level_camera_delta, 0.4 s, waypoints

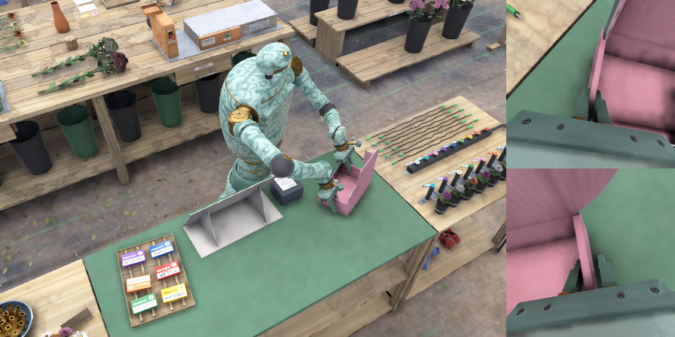R 372 1609 1251, 39 87 -31, -57 -4 -82, 26. L 468 1578 1467, 40 87 -29, -58 0 -82, 9. Base. Camera 1632, -1 73 68, 100 1 0

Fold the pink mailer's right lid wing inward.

R497487500496501500500 L500500500500500500491 B500500500
